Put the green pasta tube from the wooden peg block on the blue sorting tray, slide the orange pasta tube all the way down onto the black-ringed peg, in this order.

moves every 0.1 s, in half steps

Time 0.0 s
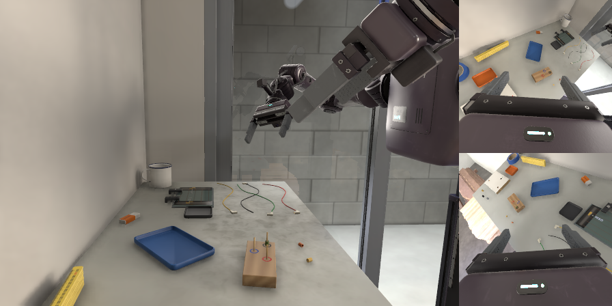C511 R524534481468566432423524560110e602505575 L527507349449563558564484575110e643470322

R502498502 L502498502500500500490
L503508512498498500500
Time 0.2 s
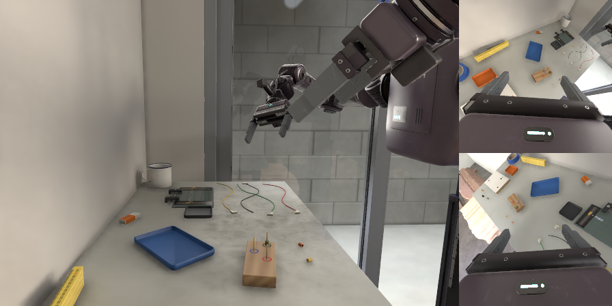C511 R524534481468566432423524560110e602505575 L527507349449563558564484575110e642470322

L504526530496492498472
L505544552496488498500
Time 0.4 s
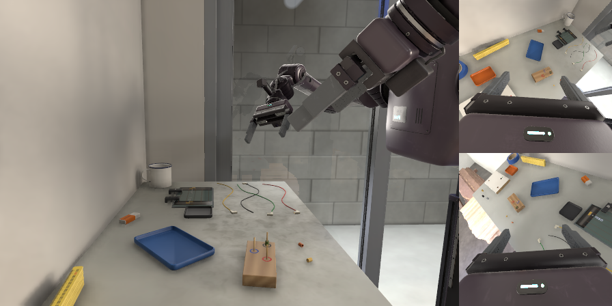C511 R524534481468566432423524560110e602505575 L527511353447565555561484577101e643471321

L507558570494484498460
L507566578492482497471
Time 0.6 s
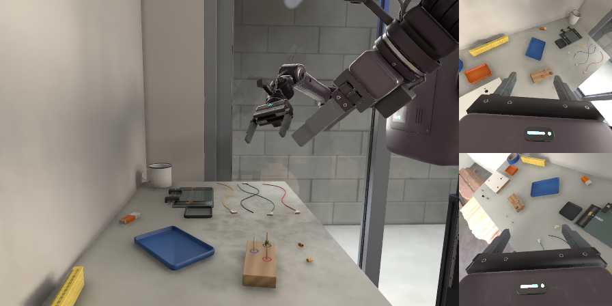C511 R524533481468566432423524560110e602505575 L528518361445567550556486582072e645473321

L505570578492482497467
L505572576492480497500
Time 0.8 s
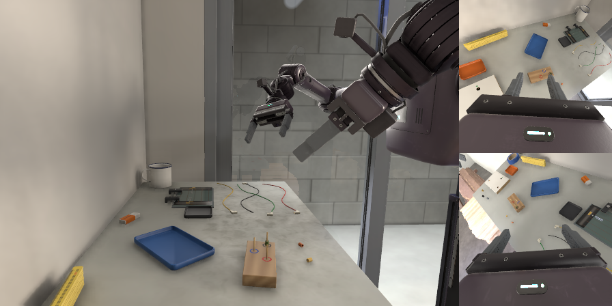C511 R524533481468566432423524560110e602505575 L528526370442569544550488586046e643475320

R502500500 L505572576492480497477
L503568574492482497500
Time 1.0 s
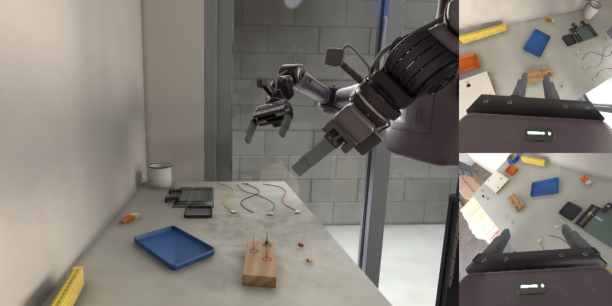C511 R524534481468566432423524560110e602505575 L528534378440571537543490590028e638479318

L502566566492482497500
L502566562492482497500e404654496
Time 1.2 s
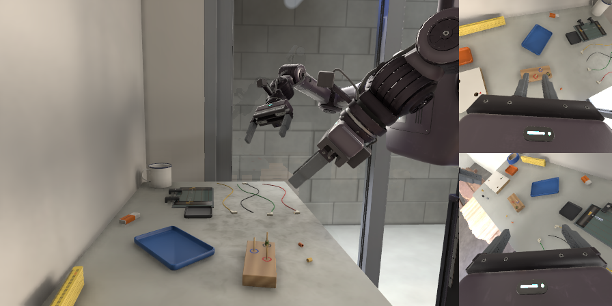C511 R524534481468566432423524560110e602505575 L528542385439573531537491593028e630491316

L502570564492482497500
L501572570492482497500
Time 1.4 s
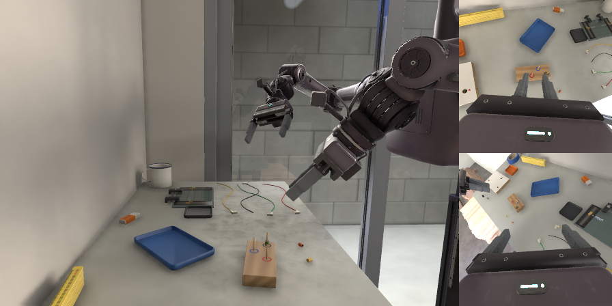C511 R524534480468566432423524560110e602505575 L528550393438575525531494595028e619508317

L499576570490482497500
L494574567490482497500e402572557
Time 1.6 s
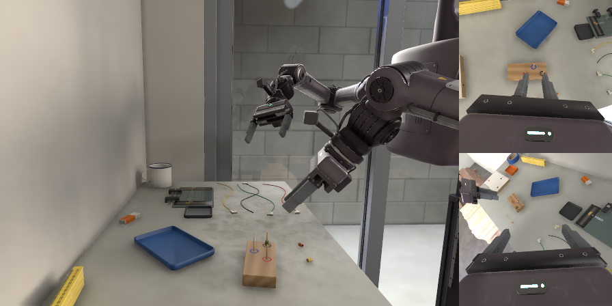C511 R524534481468566432423524560110e602505575 L528558400438576518524497597028e608521323

L492572557492484497500e419536548
L491564541494488498500e447532542
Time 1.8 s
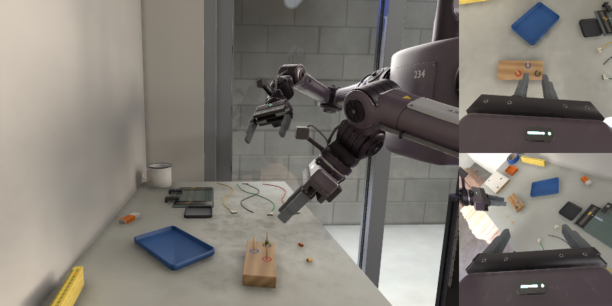C511 R524534481468566432423524560110e602505575 L526566406438578512519499598028e599525329

L491548523e478526526
L497528508500498500500e499516512
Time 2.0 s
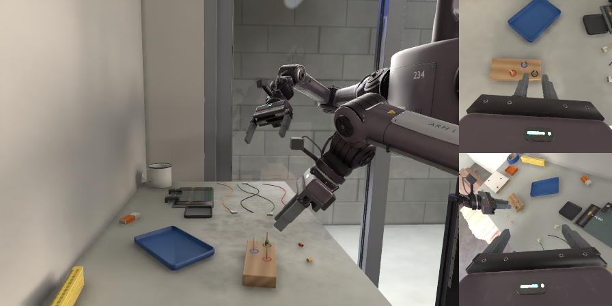C511 R524534481468566432423524560110e602505575 L525571408438578511517500599028e596528332

L500510500e502504504
L500502498500500500500
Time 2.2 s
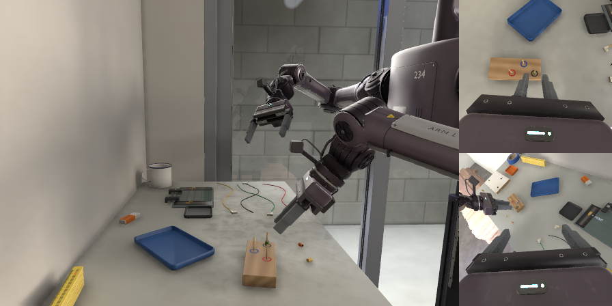C511 R524534481468566432423524560110e602505575 L525572408438578511517500599028e596529332

hold
L502498500
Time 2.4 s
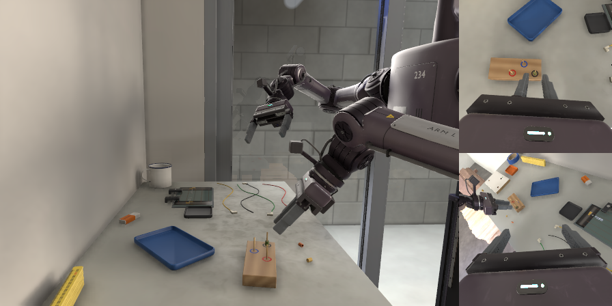C511 R524534481468566432423524560110e602505575 L525572408438578510517500599028e596529332

hold
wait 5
L504498500
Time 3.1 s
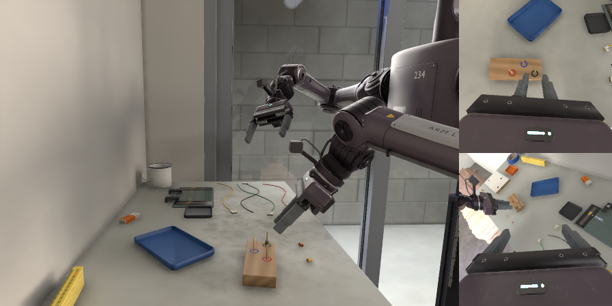C511 R524534481468566432423524560110e602505575 L525572408438578511517500599028e596529332

hold
hold
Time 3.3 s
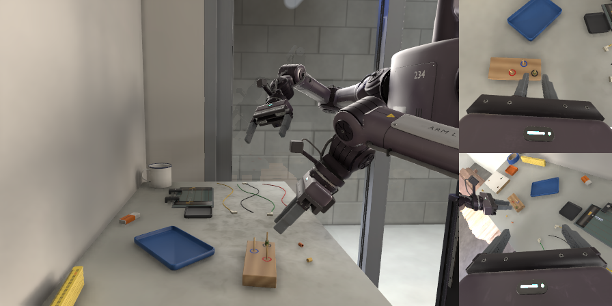C511 R524534481468566432423524560110e602505575 L525572408438578510517500599028e596529332

hold
L492508501
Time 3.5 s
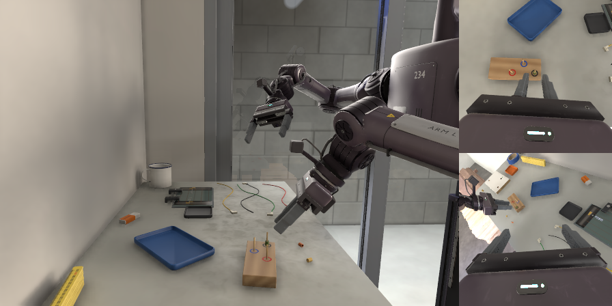C511 R524534481468566432423524560110e602505575 L525572408438578511517500599028e596529332

L482518501500500500497
L476528504
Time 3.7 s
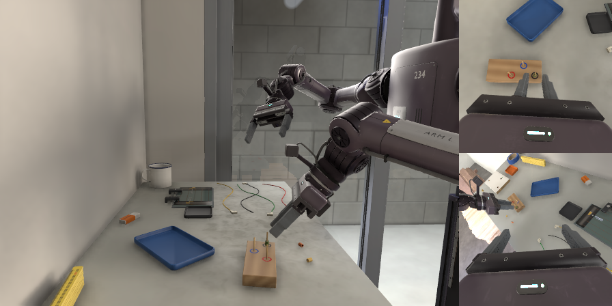C511 R524534481468566432423524560110e602505575 L522574409438578510517500599028e596530332

L474530504
L482524501
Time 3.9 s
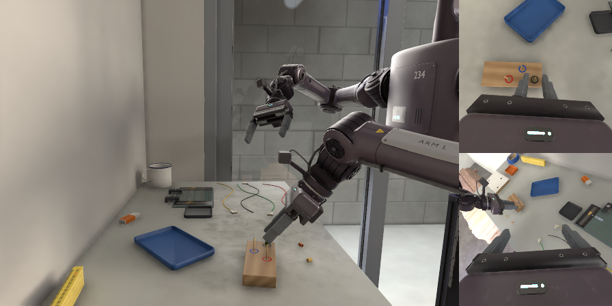C511 R524534481468566432423524560110e602505575 L519578409438578510517500599025e596531333

L492516499500500502497
L498508500500500502497
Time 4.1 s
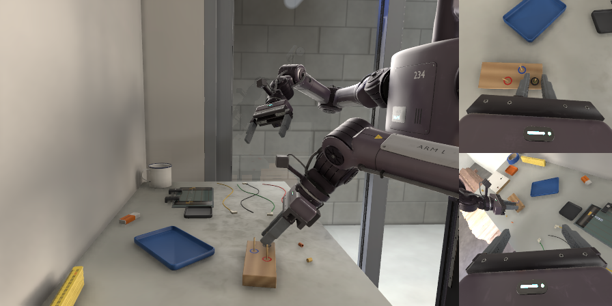C511 R524534481468566432423524560110e602505575 L519579409438578510517500599024e597531333

hold
hold
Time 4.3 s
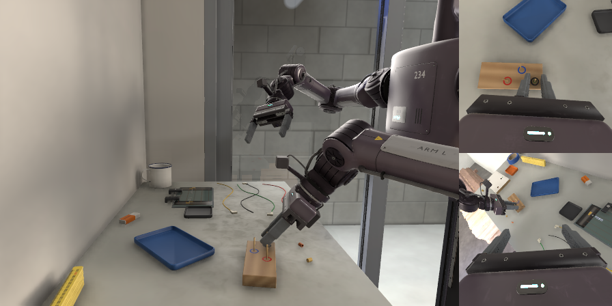C511 R524534481468566432423524560110e602505575 L518580409438578510517500599022e597531333

L502498498502500500497
hold
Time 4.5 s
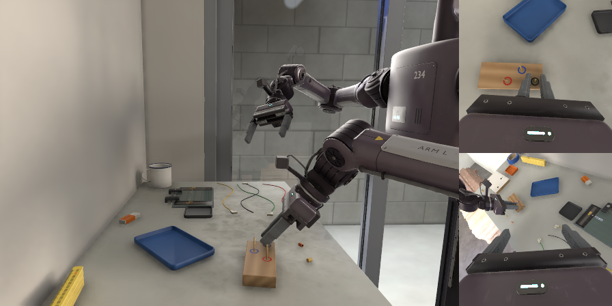C511 R524534481468566432423524560110e602505575 L518580409438578511517500599019e597531333

L502498500500500500497
L502498500
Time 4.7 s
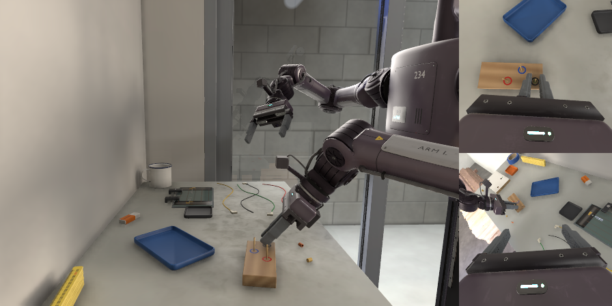C511 R524534481468566432423524560110e602505575 L518580409438578511517500599016e597531333

L502498500500500500497
hold
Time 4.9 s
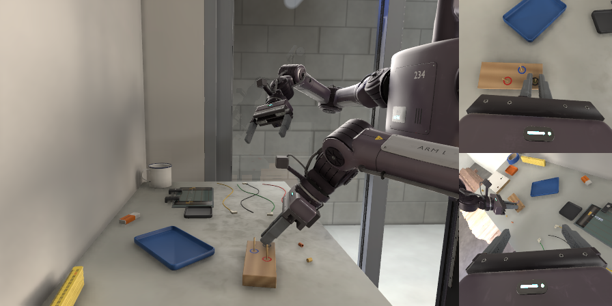C511 R524534481468566432423524560110e602505575 L518580409438578511517500599013e597531333

L502498500500500500497
hold
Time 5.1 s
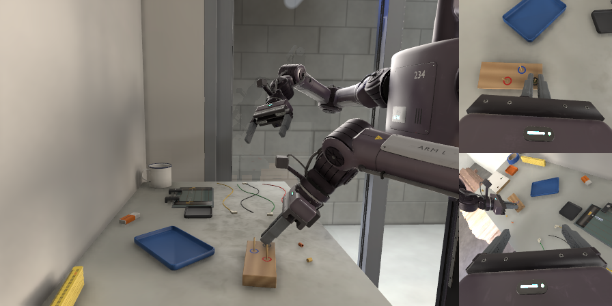C511 R524534481468566432423524560110e602505575 L518580409438578511517500599009e597531333

L502498498500500500497
hold
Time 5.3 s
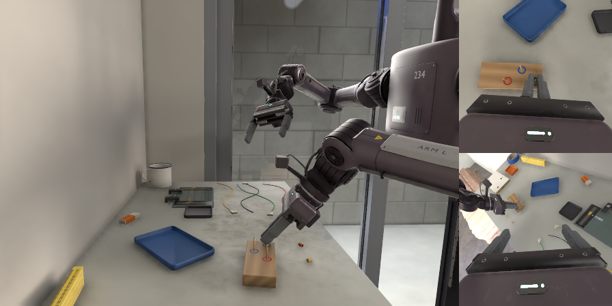C511 R524534481468566432423524560110e602505575 L518580409438578511517500599008e597531333

hold
hold
L502492500
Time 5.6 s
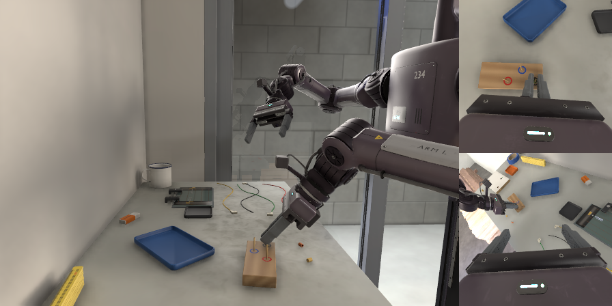C511 R524534481468566432423524560110e602505575 L518580409438578511517500599008e597531333

L502484500
L502474500
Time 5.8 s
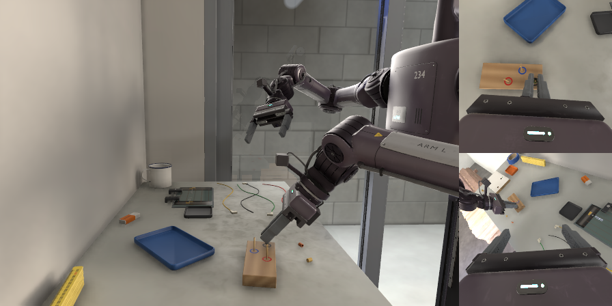C511 R524534481468566432423524560110e602505575 L518578409438578511517500599008e596531333

L502468500
L502462500
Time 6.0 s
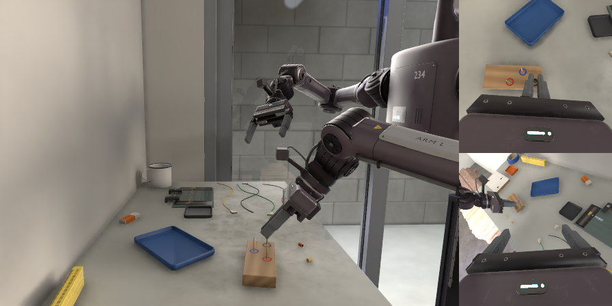C511 R524534481468566432423524560110e602505575 L518575409438578511517500599008e595531334

L502462500
L502476498
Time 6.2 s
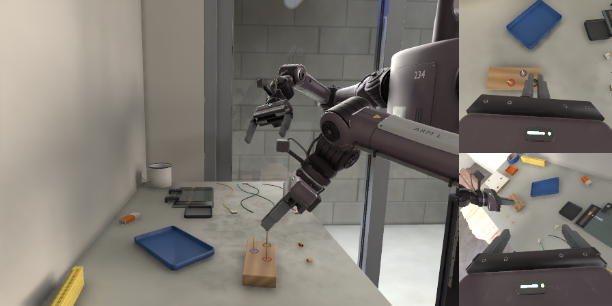C511 R524534481468566432423524560110e602505575 L518570409438578511517500599008e593530334

hold
hold
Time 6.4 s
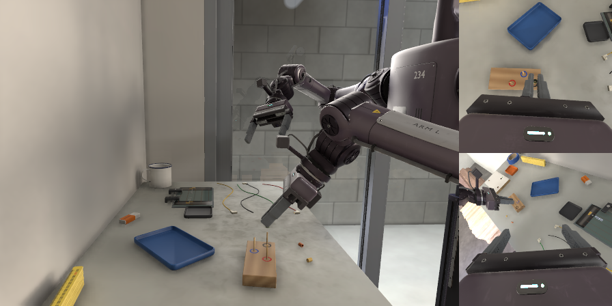C511 R524534481468566432423524560110e602505575 L518570409438578511517500599008e592529334

L480492501500498502500
L454484505
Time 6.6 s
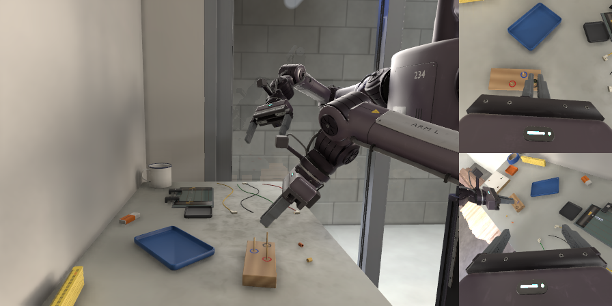C511 R524534481468566432423524560110e602505575 L517569409438578510516500599008e591530335

L430484507
L412490508500498502500
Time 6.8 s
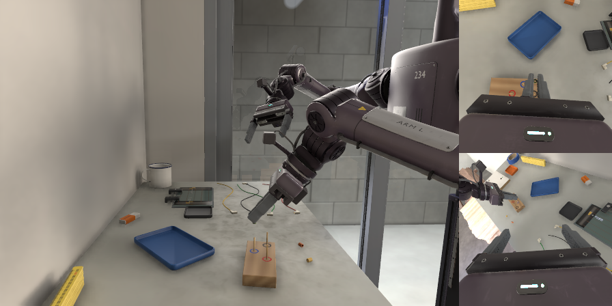C511 R524534481468566432423524560110e602505575 L509567410438577510516500599008e587530338

L404498508500498504500
L404504506500498504500
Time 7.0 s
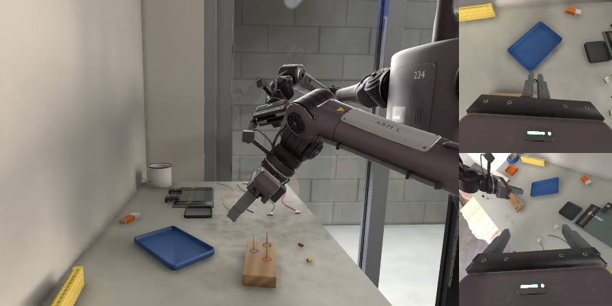C511 R524534481468566432423524560110e602505575 L498567411437577510515500599008e583530342

L406510506
L408518506502498504500
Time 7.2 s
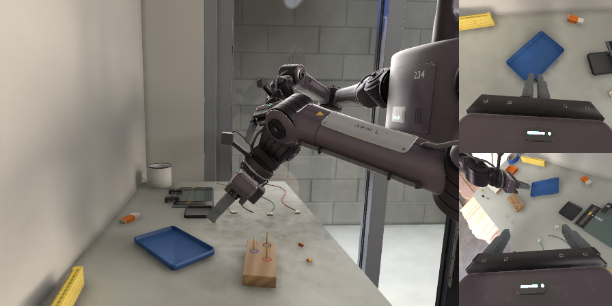C511 R524534481468566432423524560110e602505575 L487569412436577509514500599008e578529346

L420528505
L434536502500498504500
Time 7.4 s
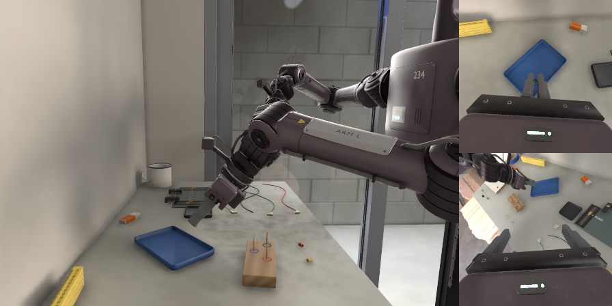C511 R524534481468566432423524560110e602505575 L478572413436576509514500599008e575529350

L454540501
L472540500
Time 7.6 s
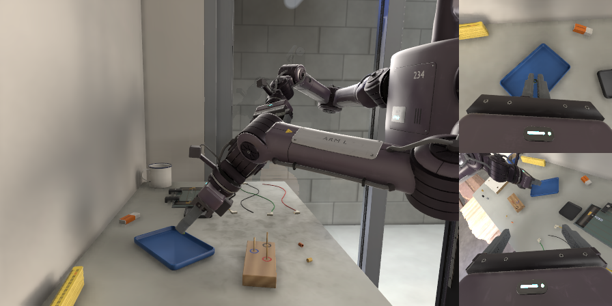C511 R524534481468566432423524560110e602505575 L472576413435576509513500599008e573530353

L488536501
L498530500
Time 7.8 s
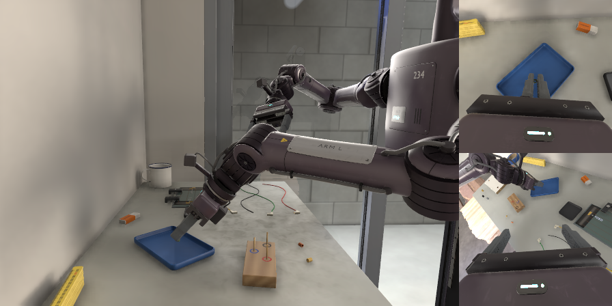C511 R524534481468566432423524560110e602505575 L470581413435575509513500599008e573530354

L502522498
L502514498
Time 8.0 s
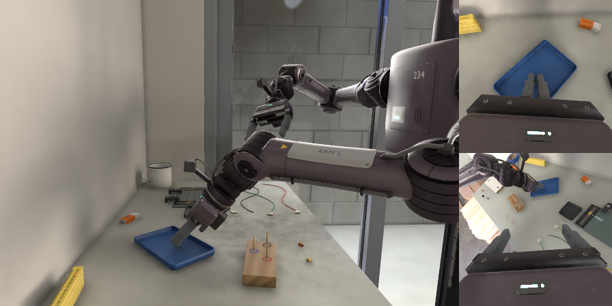C511 R524534481468566432423524560110e602505575 L470583413435575509513500599008e573531354

L502506498500500502500
hold
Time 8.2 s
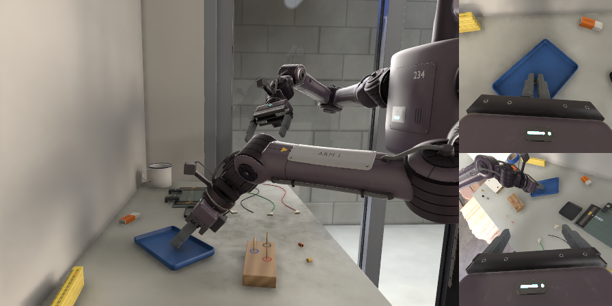C511 R524534481468566432423524560110e602505575 L470584413434575509513500599008e573531354

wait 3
L502500498500500500520
hold
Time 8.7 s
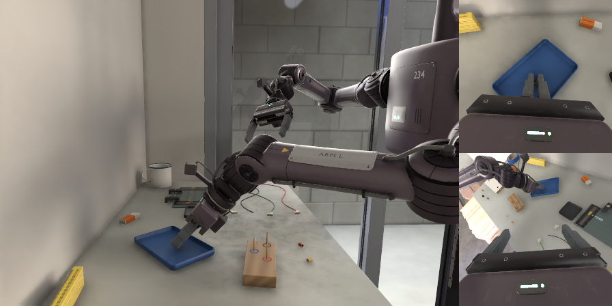C511 R524534481468566432423524560110e602505575 L470584413434575509513500599008e574531354

hold
hold
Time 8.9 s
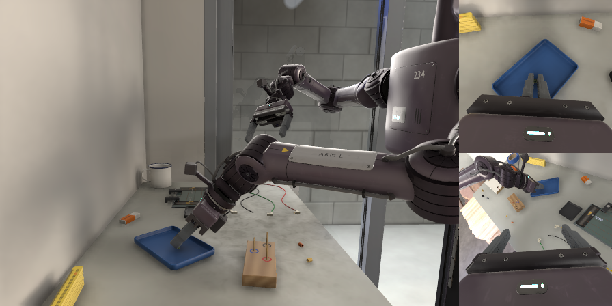C511 R524534481468566432423524560110e602505575 L470584413434575509513500599008e574531354

hold
hold
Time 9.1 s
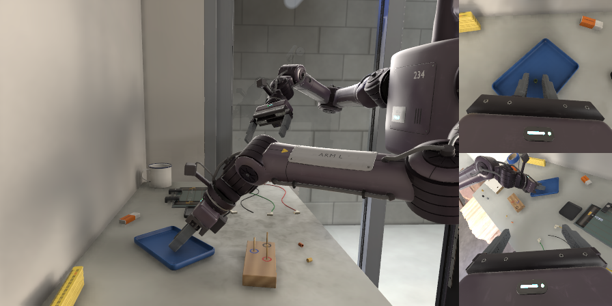C511 R524534481468566432423524560110e602505575 L470584413434575509513500599028e574531354

hold
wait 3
L502496498
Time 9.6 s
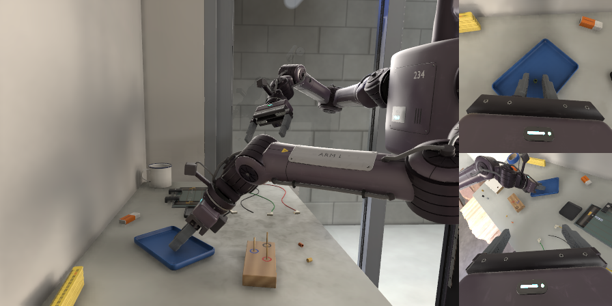C511 R524534481468566432423524560110e602505575 L470584413434575509513500599028e574531354

hold
hold
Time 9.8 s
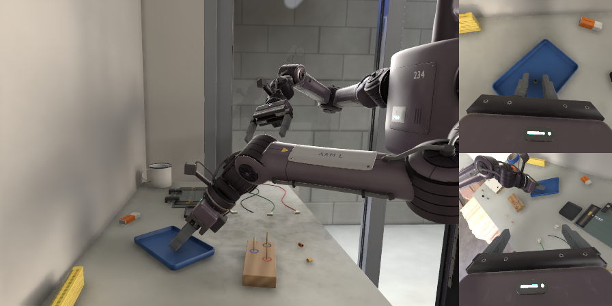C511 R524534481468566432423524560110e602505575 L470584413434575509513500599028e574531354

hold
L510478497
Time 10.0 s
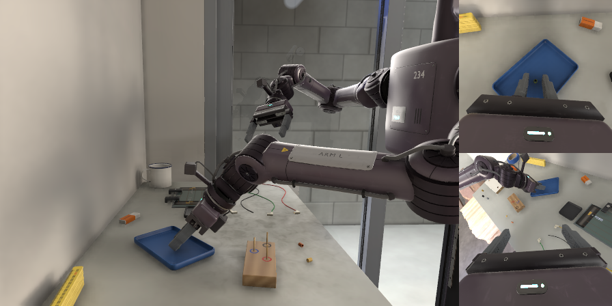C511 R524534481468566432423524560110e602505575 L470584413434575509513500599028e574531354

L522456497500502500500
L544442497502512502500
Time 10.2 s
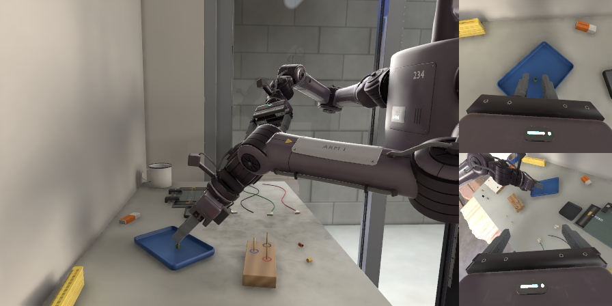C511 R524534481468566432423524560110e602505575 L473578413434574510515500599028e574530352

L564442496504524504500
L578450495504530506500
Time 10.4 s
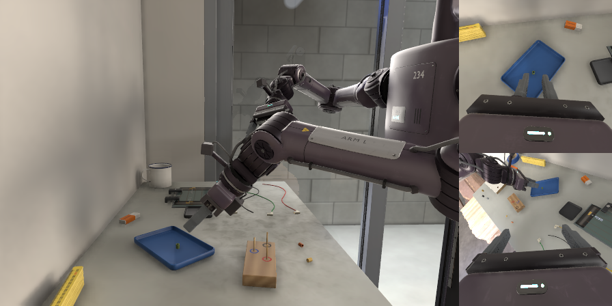C511 R524534481468566432423524560110e602505575 L478573413434573516522499598028e578529346

L586458496504534506500
L590468496504534506500
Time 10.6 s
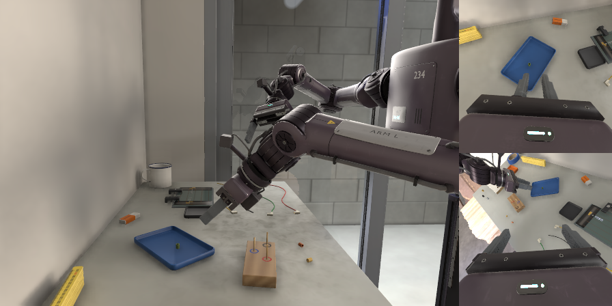C511 R524534481468566432423524560110e602505575 L490567412435571527537498593028e584527339

L590472498505534508500
L592478498507534508500
